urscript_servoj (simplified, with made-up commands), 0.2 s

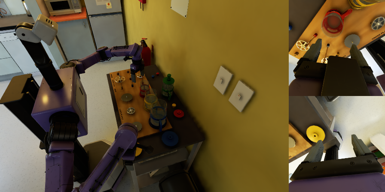R joints 149 105 48 136 36 143 0, 329 -371 118, 0 0 -100, -35 -94 0, 81. L joints 87 41 111 98 -36 -140 57, 508 167 165, 0 0 -100, -80 -60 0, 85. Torso joints 664. Base. Camera 322 -675 818, 18 69 -70, 96 -29 -3
right: servoj([2.5945, 1.8356, 0.8442, 2.3661, 0.6315, 2.4953, 0.0030])
right: rq_move(36)
left: servoj([1.5190, 0.7126, 1.9355, 1.7035, -0.6248, -2.4430, 0.9980])
left: rq_move(24)
set_torso([0.664])
set_base([0.000, 0.000, 0.0000])

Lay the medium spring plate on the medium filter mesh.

right: servoj([2.5927, 1.8389, 0.8391, 2.3681, 0.6292, 2.4901, 0.0061])
left: servoj([1.4847, 0.8140, 1.9791, 1.6195, -0.6500, -2.4731, 0.6086])
set_torso([0.666])
set_base([0.000, 0.000, -0.0002])
